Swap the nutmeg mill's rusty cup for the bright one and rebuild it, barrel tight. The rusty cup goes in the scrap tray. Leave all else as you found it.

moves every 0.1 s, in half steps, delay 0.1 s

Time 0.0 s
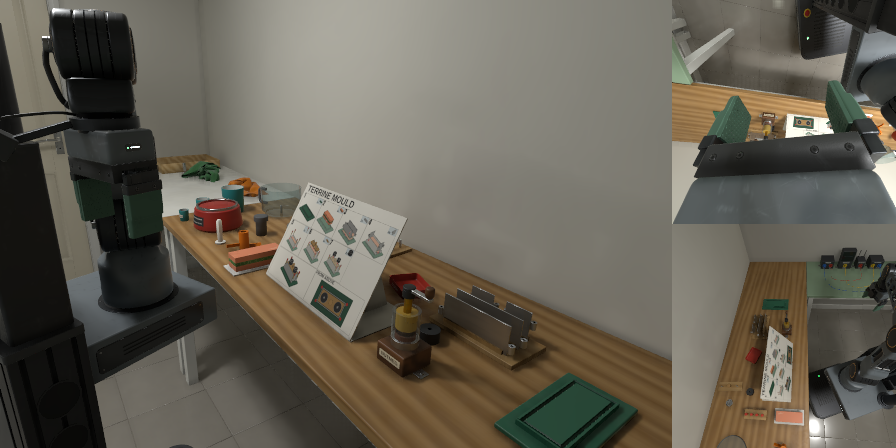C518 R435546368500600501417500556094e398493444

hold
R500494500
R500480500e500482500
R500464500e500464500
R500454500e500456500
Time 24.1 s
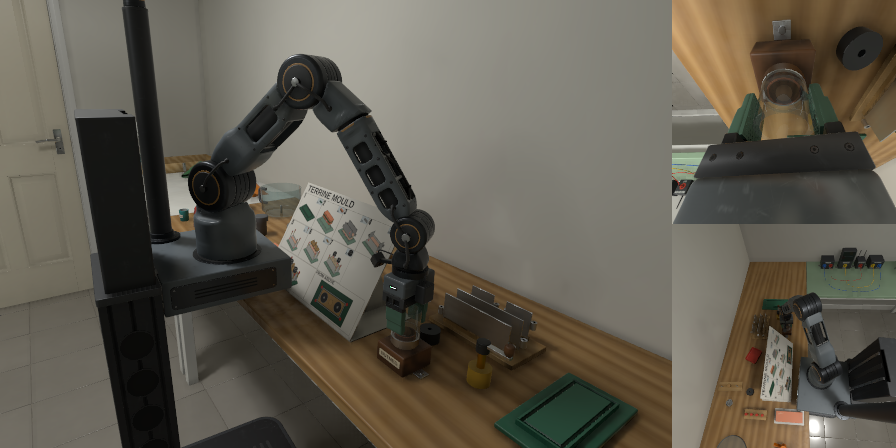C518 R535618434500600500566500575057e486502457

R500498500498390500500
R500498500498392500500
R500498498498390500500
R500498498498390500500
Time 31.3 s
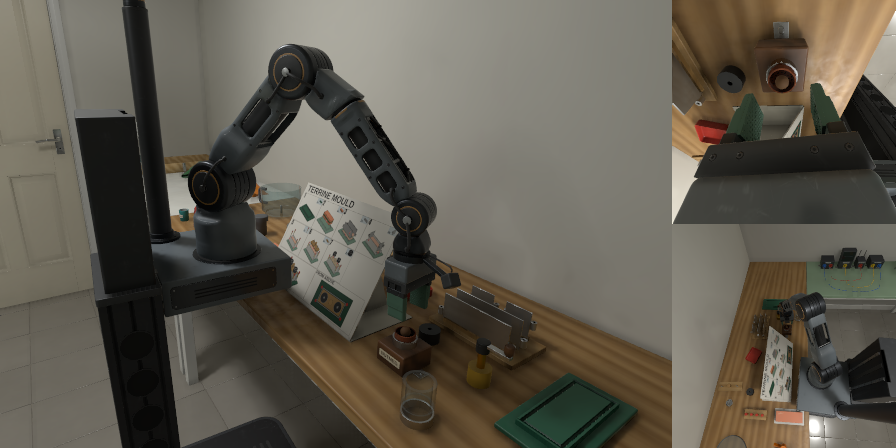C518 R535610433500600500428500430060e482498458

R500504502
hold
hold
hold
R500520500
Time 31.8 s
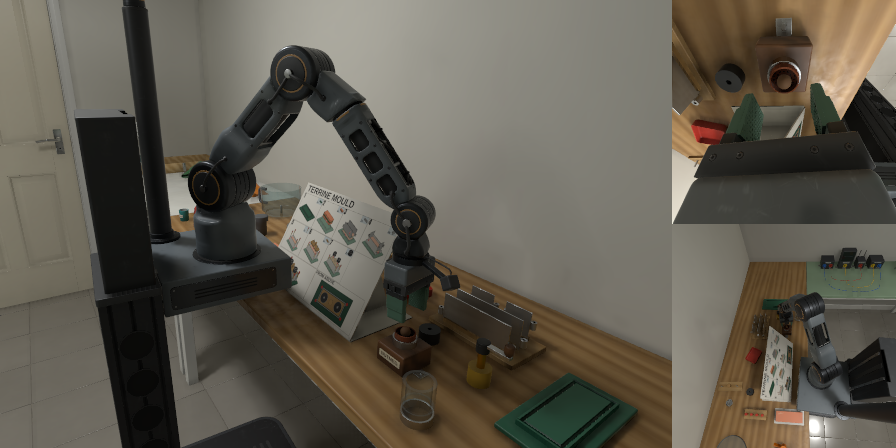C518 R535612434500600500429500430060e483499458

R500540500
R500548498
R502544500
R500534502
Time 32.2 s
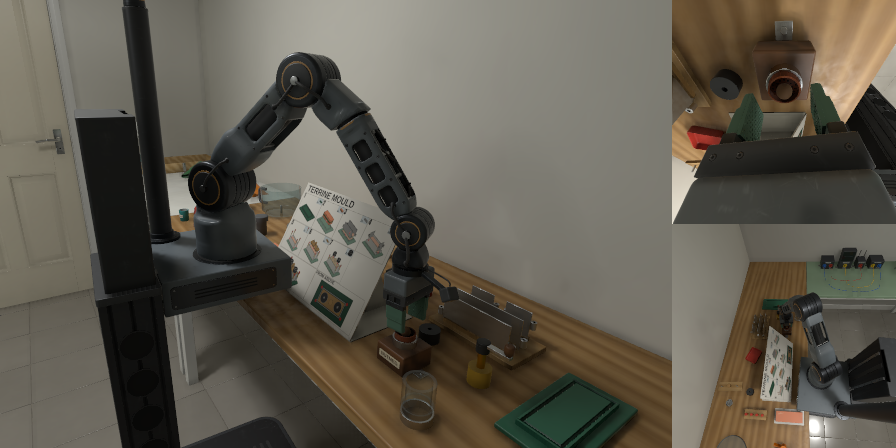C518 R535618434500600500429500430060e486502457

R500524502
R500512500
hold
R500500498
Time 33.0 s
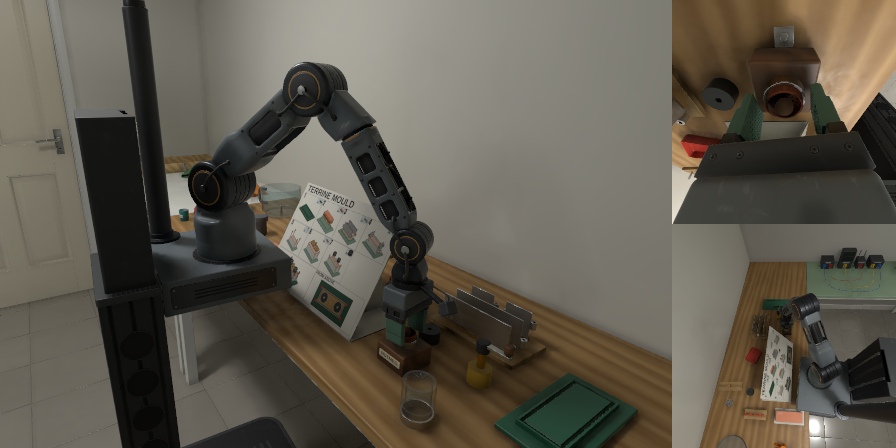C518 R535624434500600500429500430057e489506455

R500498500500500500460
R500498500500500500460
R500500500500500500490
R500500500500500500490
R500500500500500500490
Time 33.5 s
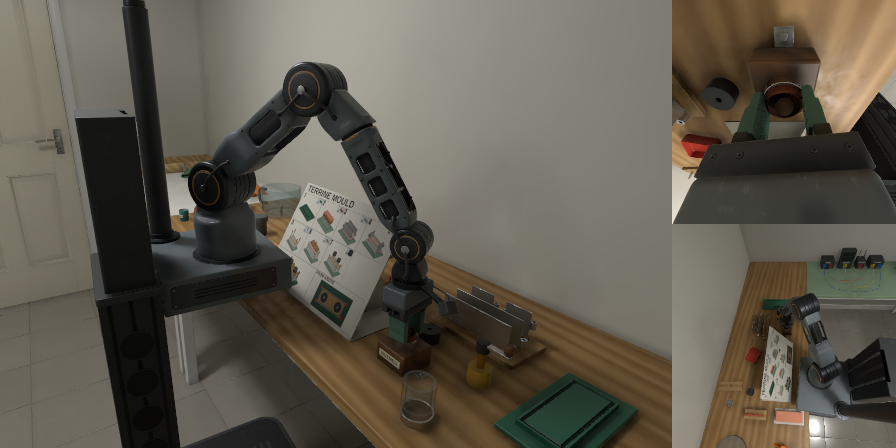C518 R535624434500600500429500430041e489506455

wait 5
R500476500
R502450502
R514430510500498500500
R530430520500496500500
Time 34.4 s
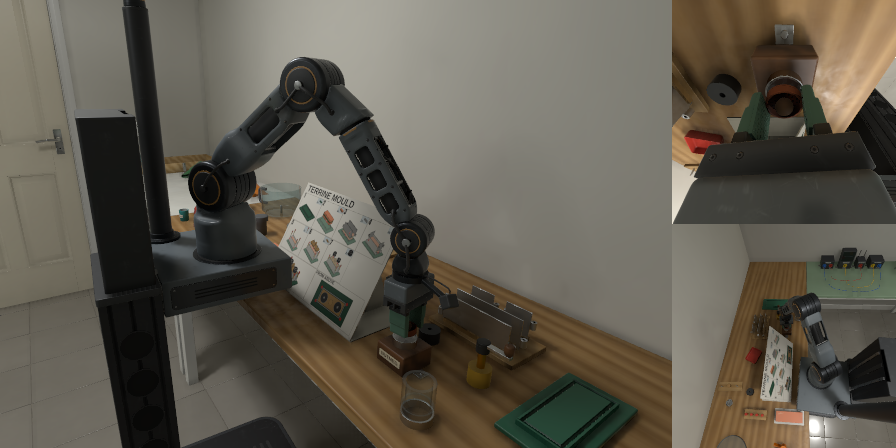C518 R535619434500600500429500430041e486503457

R556450535500490500500
R577474549502484500500
R587492555502484502500
R587498555500484500500
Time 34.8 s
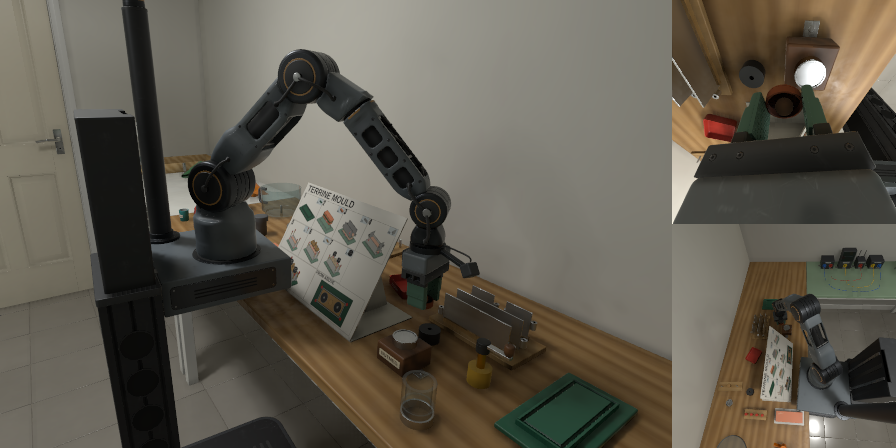C518 R546608441500600500434500425041e487501462

R587500555500484498500
R585498555500482498500
R581500563500482500500
R571500573500480500500
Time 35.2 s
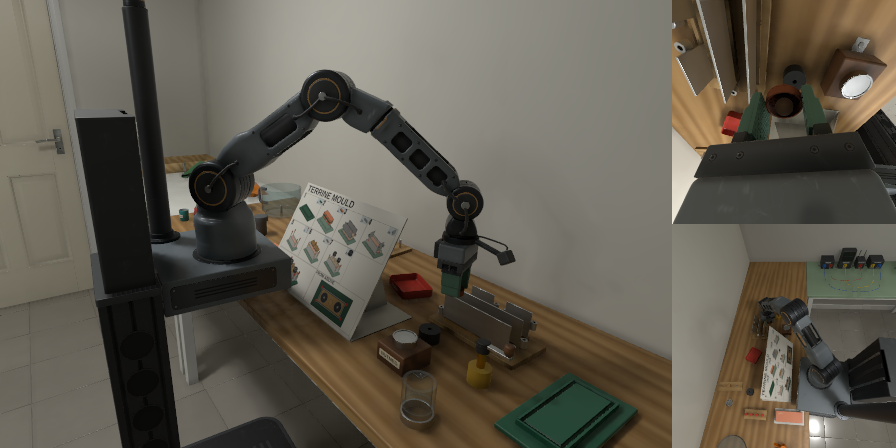C518 R565608453500600500444500417041e496510468

R551502585500478498500
R531502594500478498500
R507504598500478500500
R483506598500478500500
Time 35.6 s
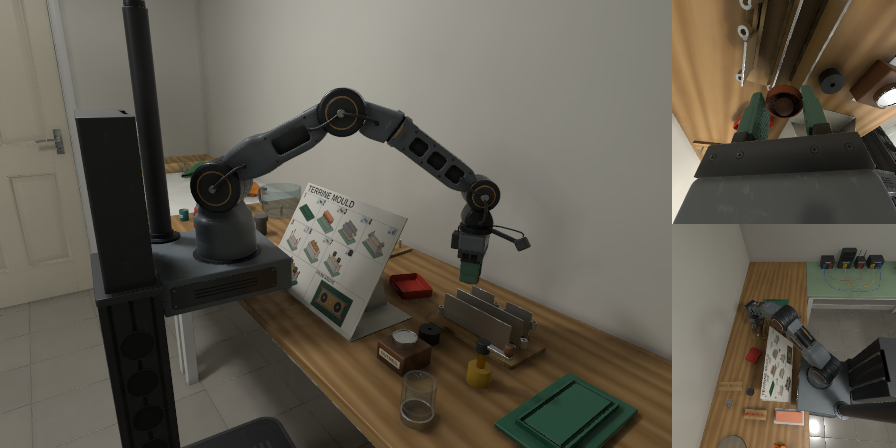C518 R577608471500600500458500409041e502517476

R461506593502480500500
R449506587502482500500
R443508583500484500500
R441508583500484500500
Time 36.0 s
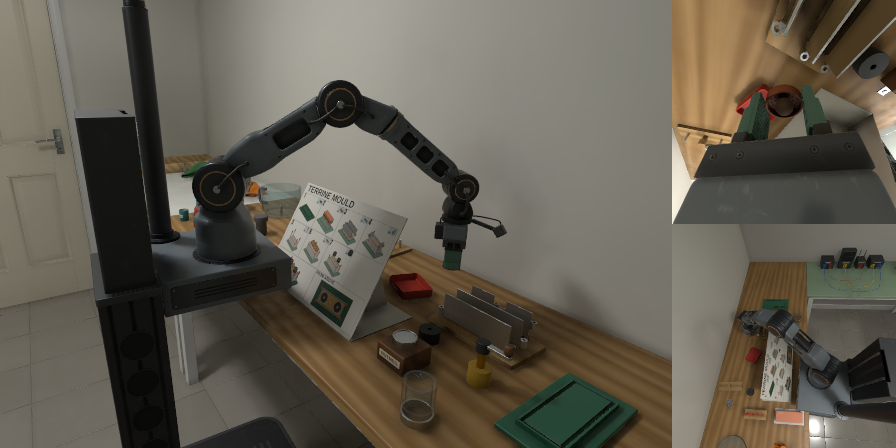C518 R570610491500600500472500404041e499512486

R439508583500482500500
R441512581502484502500
R451532567502486502500
R463550551500490500500
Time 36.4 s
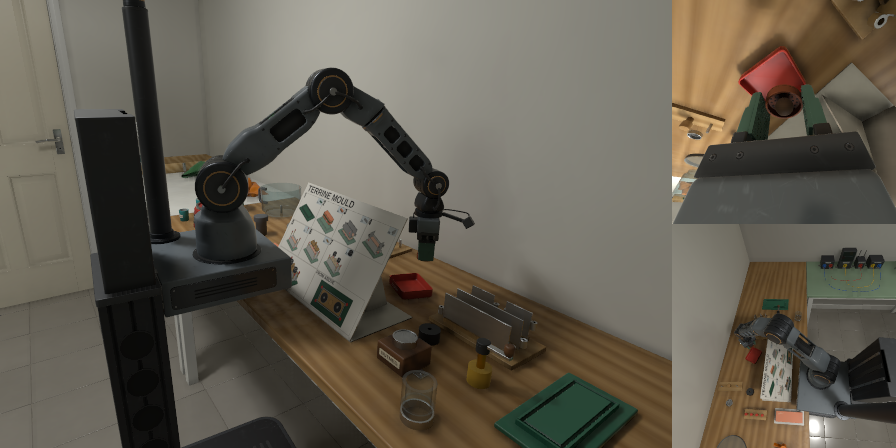C518 R557612509500600500484500401041e494506494

R480552530500494500500
R492542512
R498522502
R500506498
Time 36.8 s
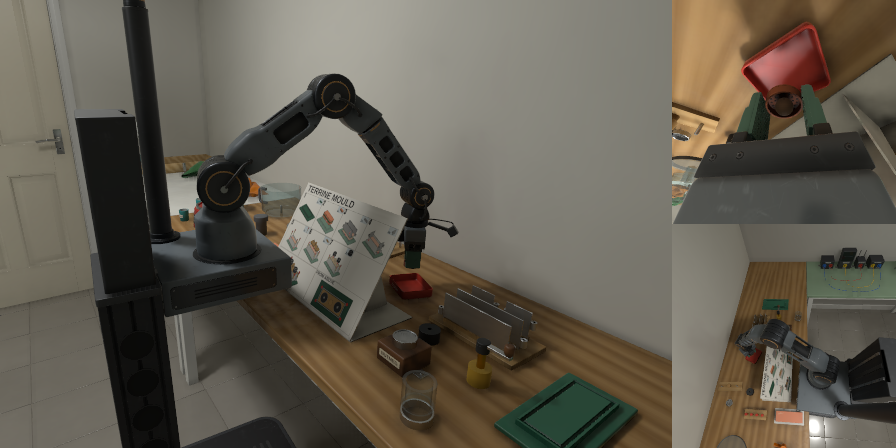C518 R551622516500600500490500401041e495510499

hold
hold
hold
R500500500
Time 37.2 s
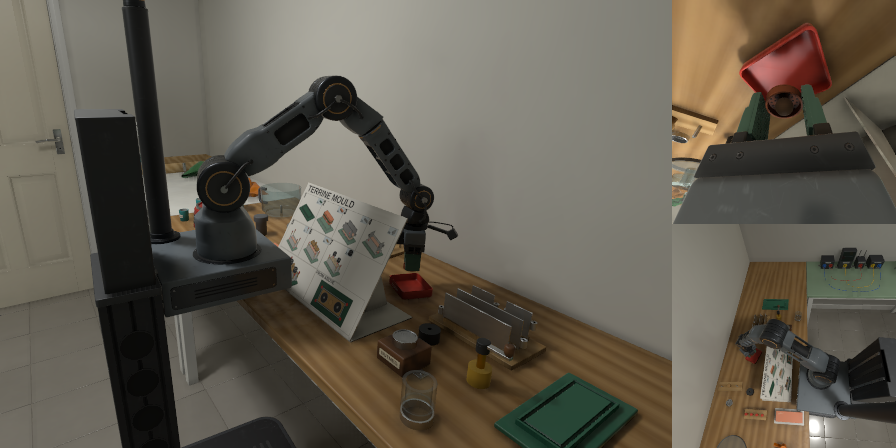C518 R551623516500600500489500401041e496511499

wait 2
R500524496
R500546494
R502556494
R502550498
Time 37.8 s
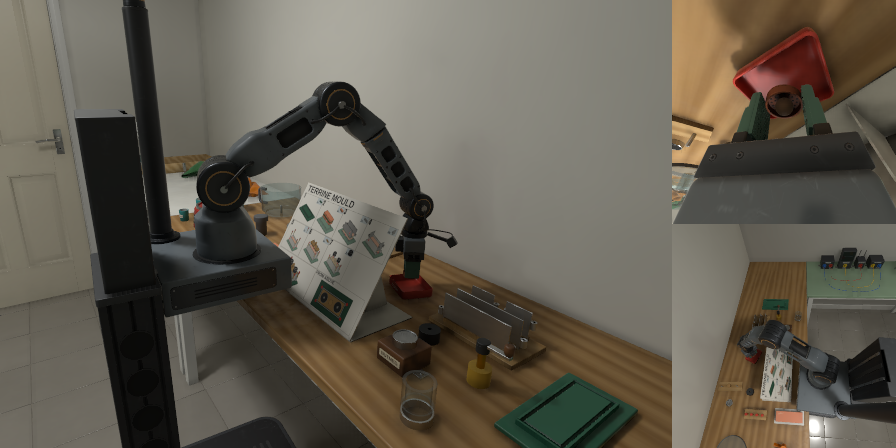C518 R551629515500600500489500401041e498514499

R500540500
R500526500
R500512500
hold
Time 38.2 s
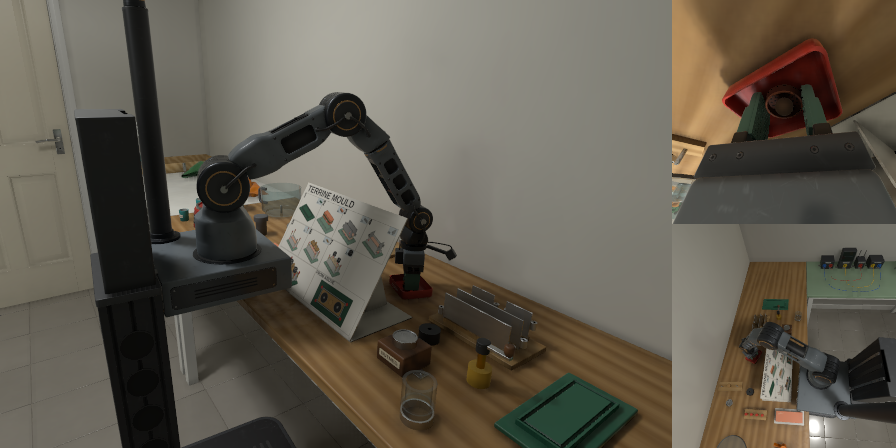C518 R551637515500600500489500401041e501519500

hold
hold
R500500500500500500511
hold
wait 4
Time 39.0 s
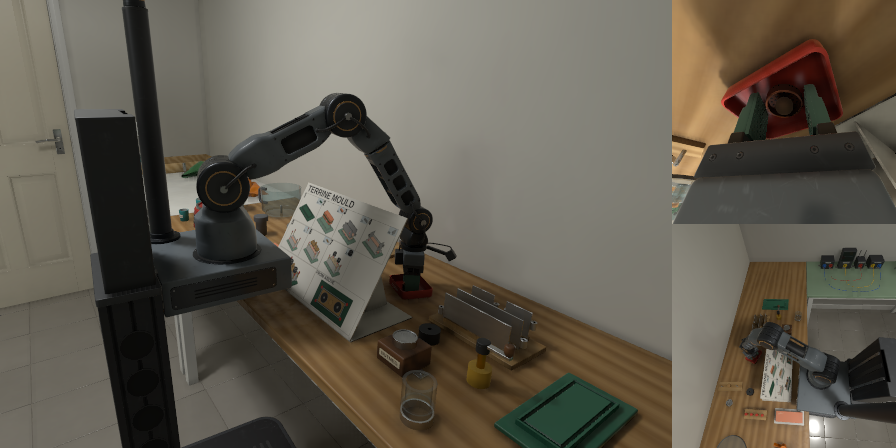C518 R551637515500600500489500401051e501520500

hold
hold
R498494500
R498488502500500500497
hold
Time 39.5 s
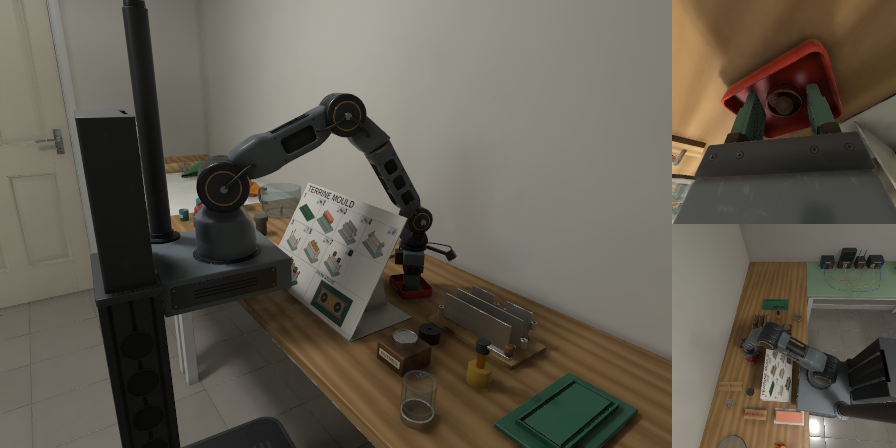C518 R551637515500600500489500401052e501519500

R500496500
hold
hold
R500500500500500500497
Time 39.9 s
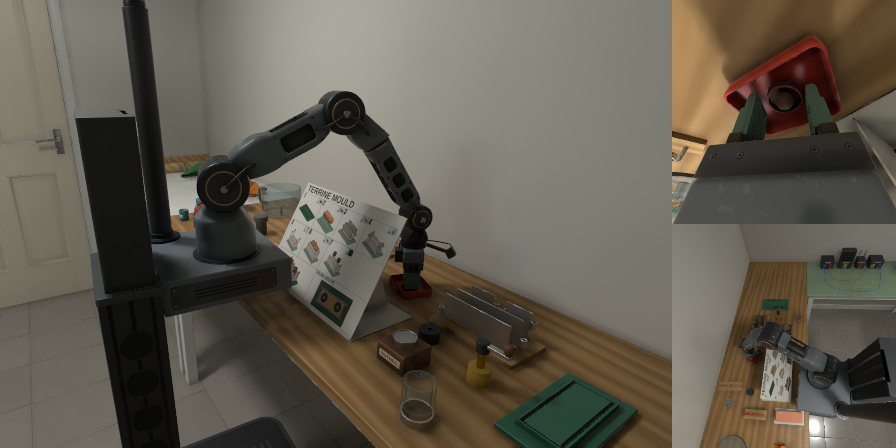C518 R551636515500600500489500401049e501518500

hold
R500500500500500500497
hold
R500500500500500500497
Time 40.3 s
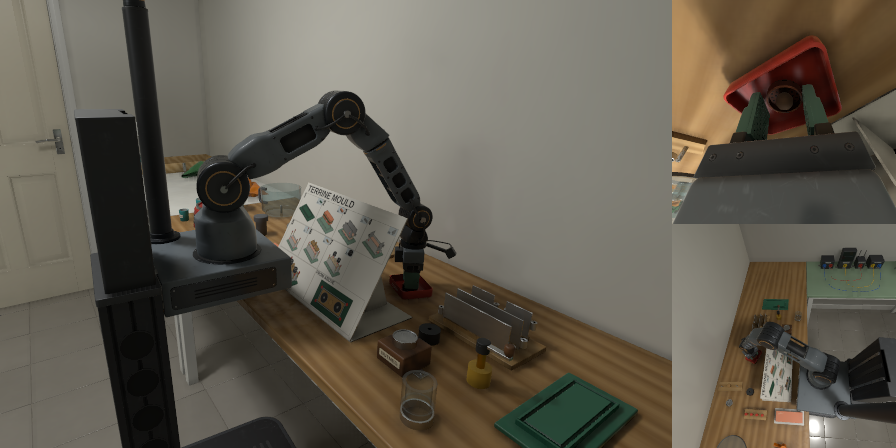C518 R551636515500600500489500401043e501519500

hold
R500500500500500500497
hold
R500500500500500500497
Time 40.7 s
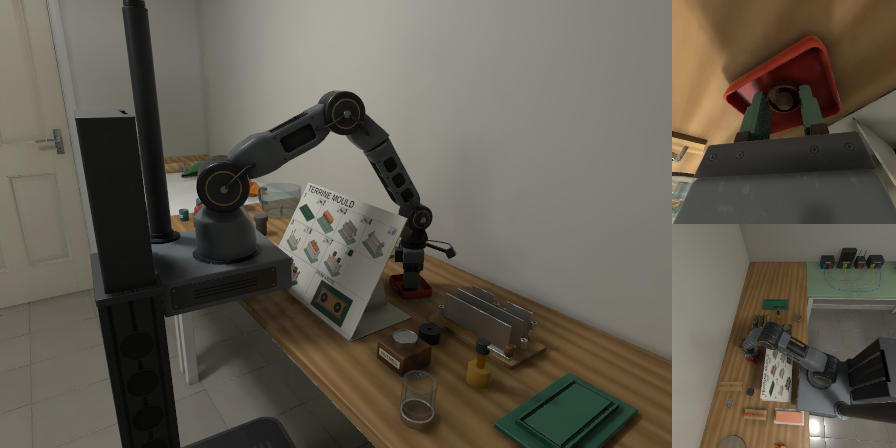C518 R551636515500600500489500401037e501519500

hold
R500500500500500500497
hold
R500500500500500500497
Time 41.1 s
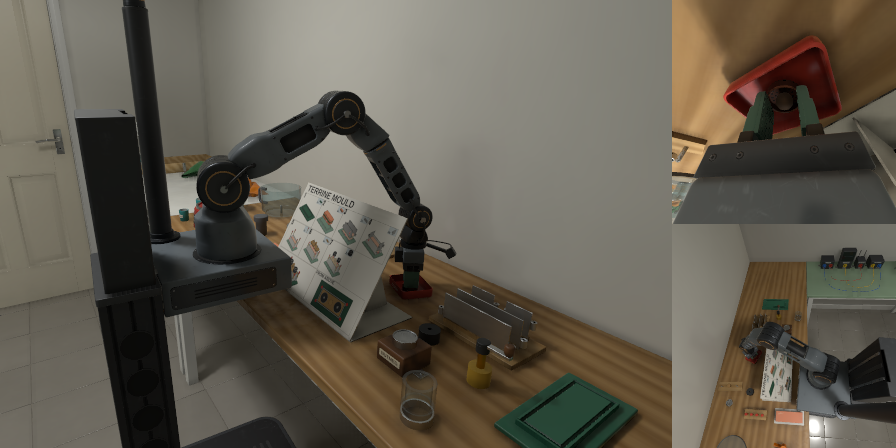C518 R551636515500600500489500401031e501519500

hold
R500500500500500500497
hold
R500500500500500500497
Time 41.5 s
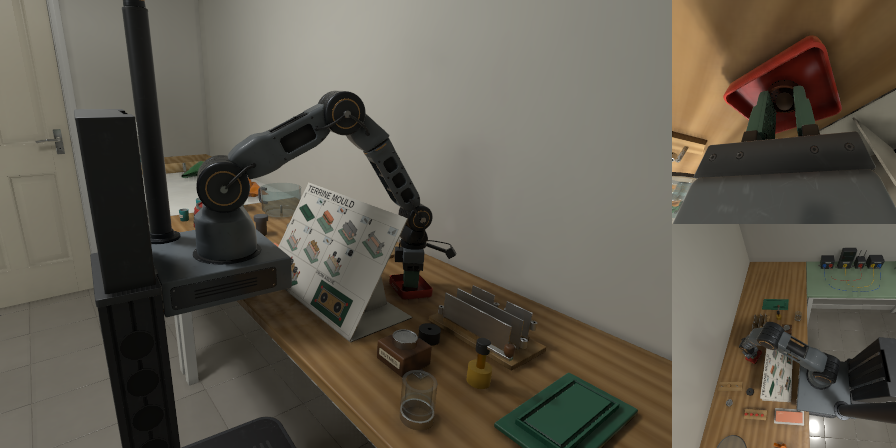C518 R551636515500600500489500401025e501519500

hold
R500500500500500500497
hold
R500500500500500500497
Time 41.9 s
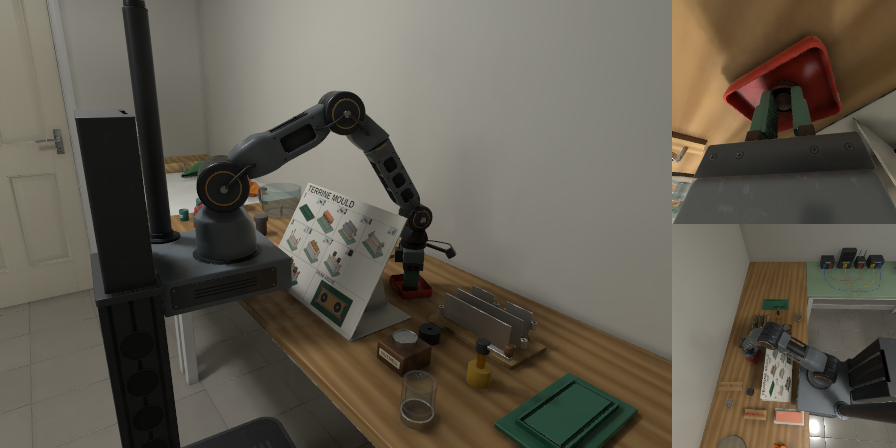C518 R551636515500600500489500401020e501519500

hold
hold
R500500500500500500497
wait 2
R500476500
R498450502
R496428508
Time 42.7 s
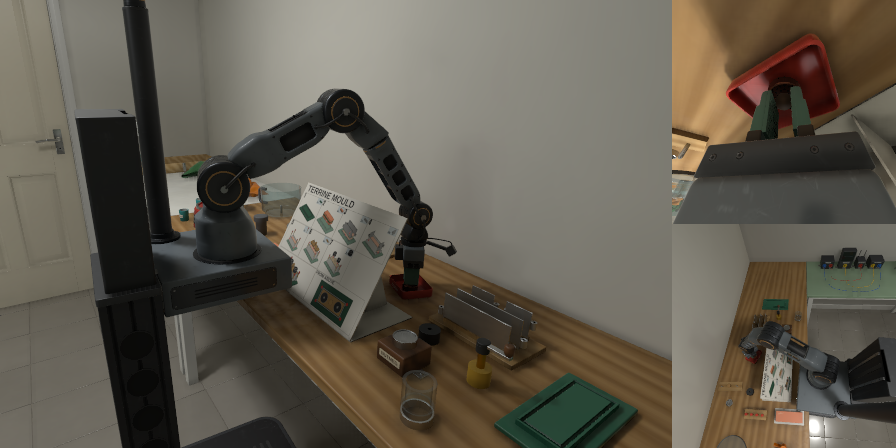C518 R551632515500600500489500401019e500517500

R494422520
R485438550
R477464580
R473486598
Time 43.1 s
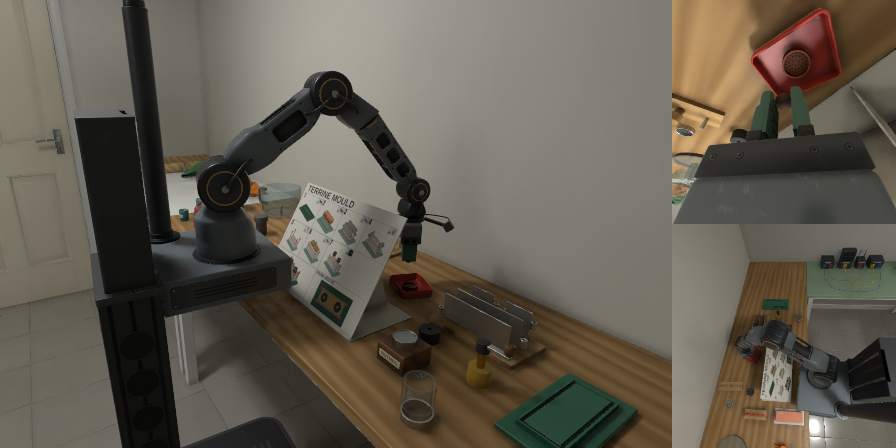C518 R549618523500600500489500401019e493508501

R471496602
R471500600
R473500600
R471500600
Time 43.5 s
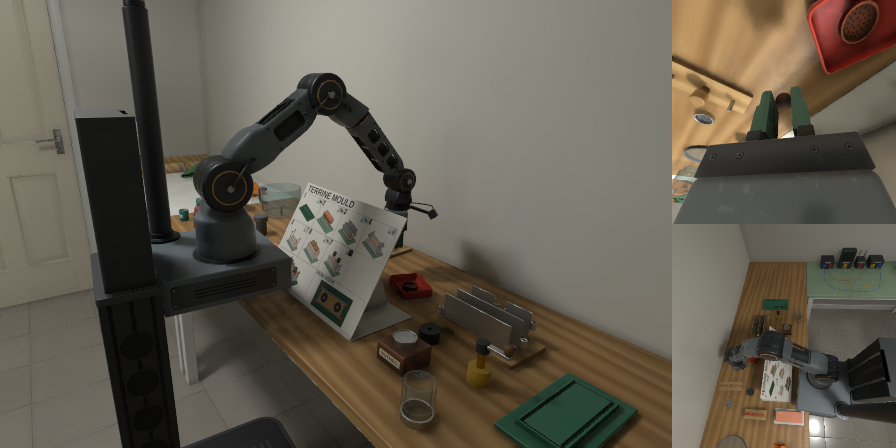C518 R543617544500600499489499401019e489509511

R471500598
R471500600502500500500
R471500600
R471500598
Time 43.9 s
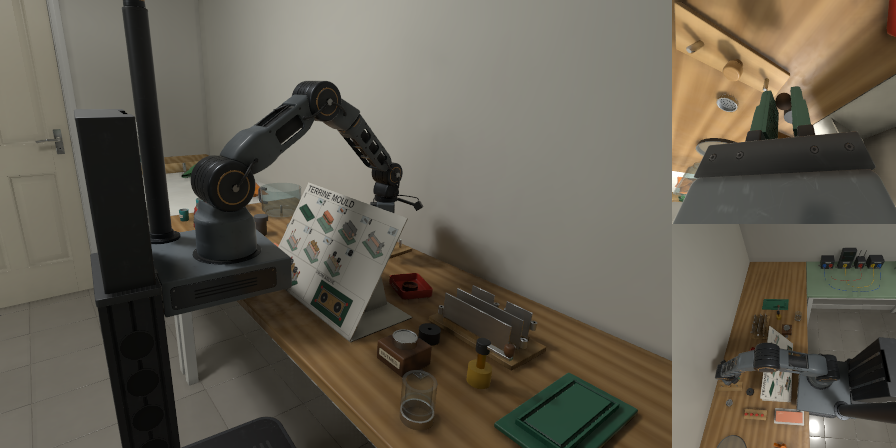C518 R536617566500600500489500401019e486513522

R473500598
R473500600
R471502600
R473514592
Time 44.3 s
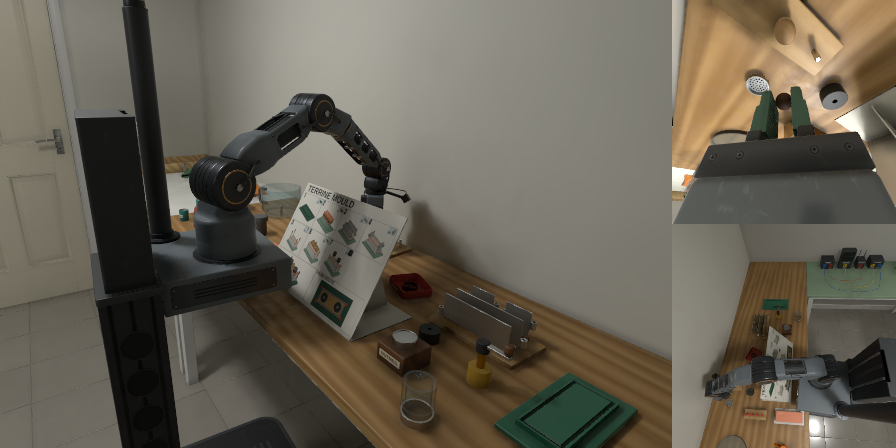C518 R530617587500600500489500401019e483521532

R479528574
R487536546
R496536518
R500522502
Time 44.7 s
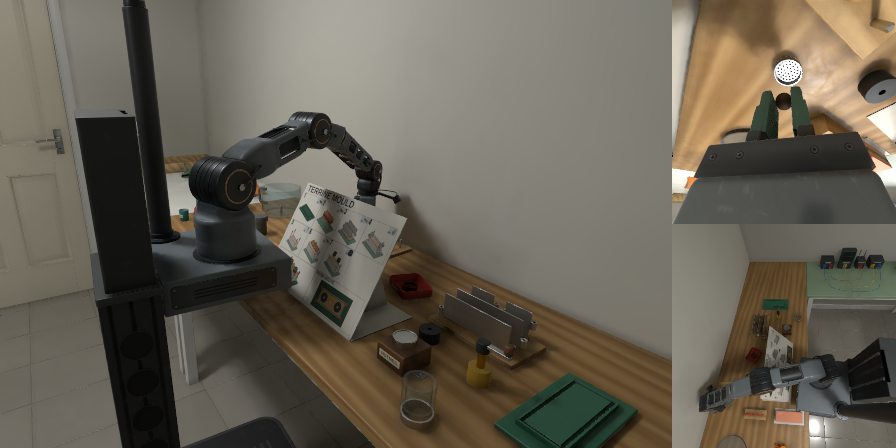C518 R526623601500600499490499401019e481533540

hold
hold
hold
hold
R502520494
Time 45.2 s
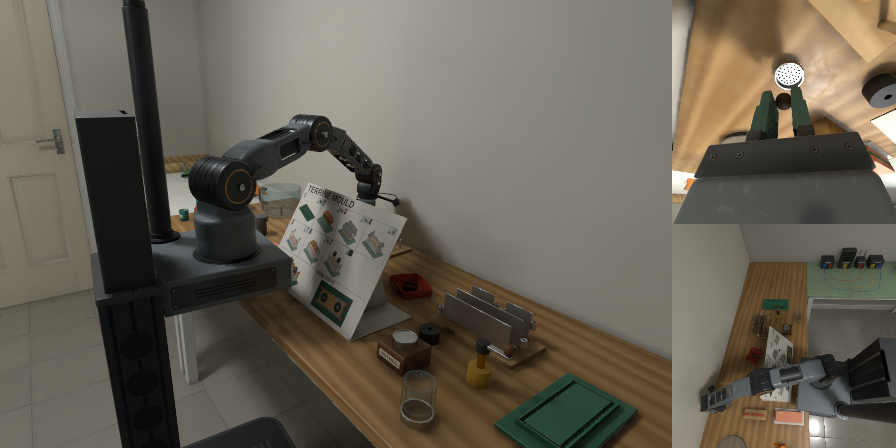C518 R526625601500600500489500401019e481535541

R504540488
R504546488
R502538496
R500528500
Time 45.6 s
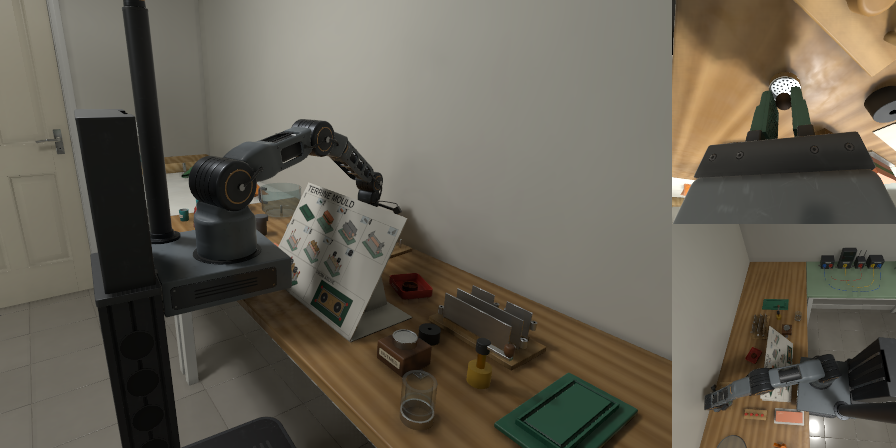C518 R527633599500600500489500401019e482538541

R498522502
R498512500
R500502500
hold
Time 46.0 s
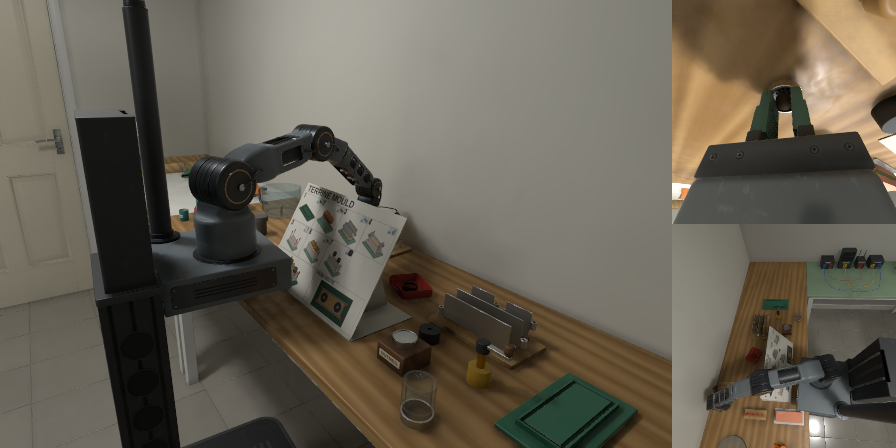C518 R527637599500600500489500401019e482542542

hold
R500500498500500500537
hold
hold
hold
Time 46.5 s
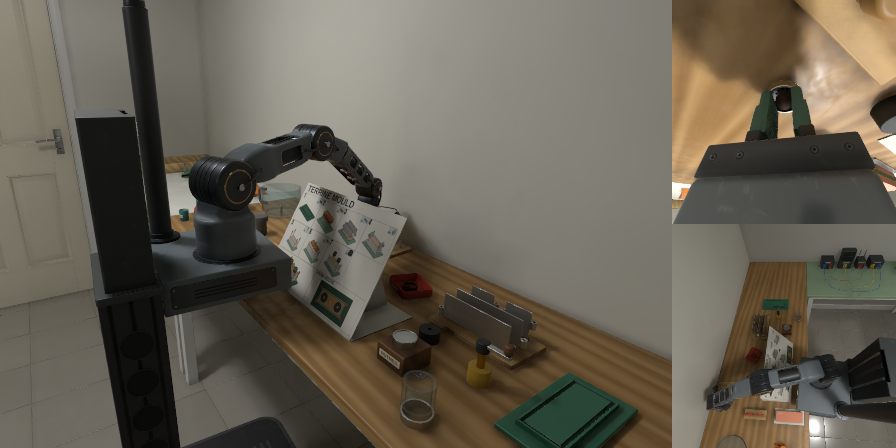C518 R527637599500600500489500401024e483541542

hold
hold
hold
hold
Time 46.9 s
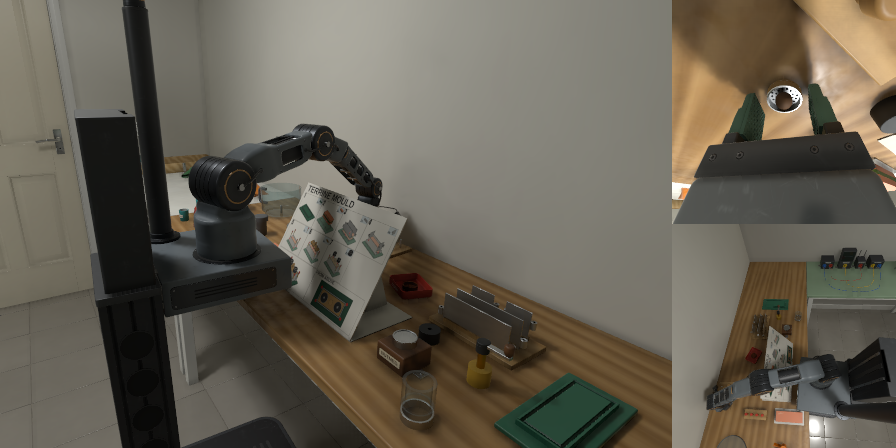C518 R527636599500600500489500401056e483541542

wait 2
R500510500
R498518500500500500460
R498514500500500500460
R500504502500500500460
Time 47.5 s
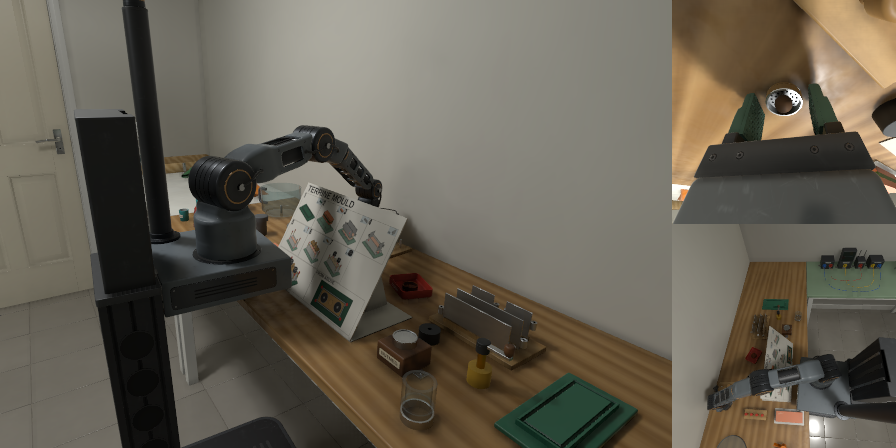C518 R527638599500600500489500401056e483543542

hold
R500500500500500500460
R500500498500500500490
R500500498500500500490
